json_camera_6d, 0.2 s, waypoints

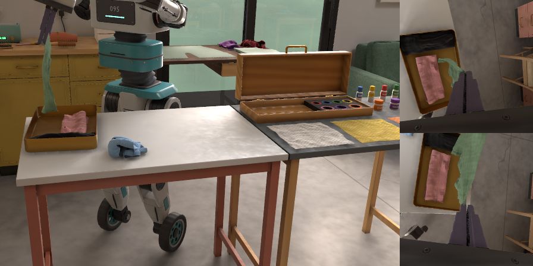R -577 -390 1745, -17 99 4, -95 -15 -28, 2. L -530 -314 1549, -37 89 25, -91 -28 -32, 2. Base. Camera 618, 3 -94 -35
{"right": {"position": [-0.577, -0.390, 1.745], "rotation": [0.270, 0.082, -0.959, -0.948, -0.149, -0.280], "gripper": 0.002}, "left": {"position": [-0.530, -0.314, 1.549], "rotation": [0.214, 0.346, -0.913, -0.905, -0.281, -0.318], "gripper": 0.002}, "base": [0.000, 0.000, 0.000]}

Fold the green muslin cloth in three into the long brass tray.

{"right": {"position": [-0.586, -0.381, 1.747], "rotation": [0.270, 0.080, -0.959, -0.949, -0.148, -0.280], "gripper": 0.000}, "left": {"position": [-0.539, -0.305, 1.550], "rotation": [0.212, 0.344, -0.915, -0.905, -0.284, -0.317], "gripper": 0.000}, "base": [0.000, 0.000, 0.000]}
